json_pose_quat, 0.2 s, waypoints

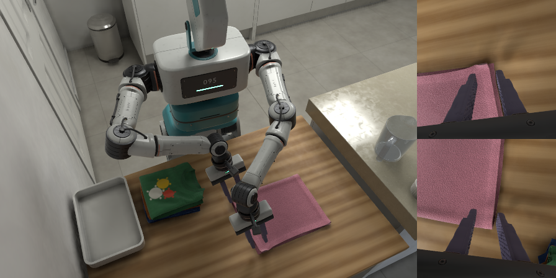R 441 7 864, 27 20 -94, 11 -98 -18, 37. L 623 27 858, 21 19 -96, 10 -98 -17, 36. Base. Camera 1001 -236 1952, -61 16 -78, 28 96 -2
{"right": {"position": [0.441, 0.007, 0.864], "rotation": [0.096, -0.984, -0.040, -0.142], "gripper": 0.037}, "left": {"position": [0.623, 0.027, 0.858], "rotation": [0.089, -0.989, -0.040, -0.110], "gripper": 0.036}, "base": [0.000, 0.000, 0.000]}

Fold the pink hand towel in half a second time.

{"right": {"position": [0.441, 0.007, 0.856], "rotation": [0.094, -0.985, -0.040, -0.140]}, "left": {"position": [0.623, 0.028, 0.851], "rotation": [0.088, -0.989, -0.043, -0.108]}}
